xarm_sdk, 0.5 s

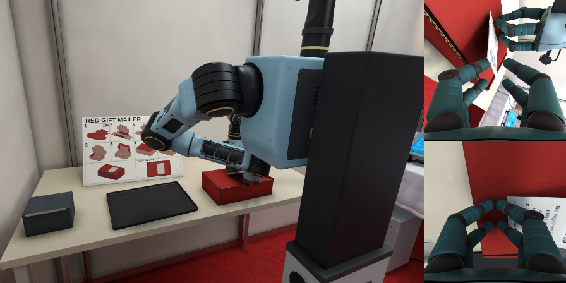R 445 -37 870, 1 0 -100, -100 1 -1, 1, tips 19 -9 131, 19 8 131, -19 10 131, -19 -10 130. L 312 -33 911, 79 -40 -47, 42 -21 88, 17, tips 18 19 131, 19 -14 129, -19 -19 131, -19 19 131. Base. Camera -403 460 1273, 87 -40 -28, -41 -91 4
right.set_servo_cartesian([444.7, -36.8, 869.6, -179.4, -0.2, -90.5])
right.set_gripper_position(10)
right.move_thumb(18.6, -9.3, 130.8)
right.move_index(18.6, 8.2, 131.0)
right.move_middle(-18.6, 9.5, 130.8)
right.move_ring(-18.6, -9.5, 130.5)
left.set_servo_cartesian([311.6, -32.9, 910.9, 118.1, 0.0, 63.3])
left.set_gripper_position(133)
left.move_thumb(18.5, 19.2, 131.1)
left.move_index(18.6, -14.4, 128.9)
left.move_middle(-18.6, -19.3, 130.9)
left.move_ring(-18.6, 19.4, 131.4)
base.move(0.0, 0.0, 0.0)

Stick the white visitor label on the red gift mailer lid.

right.set_servo_cartesian([445.2, -38.5, 859.7, -179.8, 0.0, -90.6])
right.set_gripper_position(91)
right.move_thumb(18.7, -15.9, 133.4)
right.move_index(18.6, 12.3, 132.0)
right.move_middle(-18.6, 10.8, 131.5)
right.move_ring(-18.6, -15.5, 133.5)
left.set_servo_cartesian([309.3, -33.1, 912.5, 118.2, 0.0, 63.5])
left.set_gripper_position(164)
left.move_thumb(18.7, 19.4, 130.9)
left.move_index(18.6, -18.9, 130.7)
left.move_middle(-18.6, -19.5, 131.0)
left.move_ring(-18.6, 18.8, 131.4)
base.move(0.1, 0.0, 0.0)
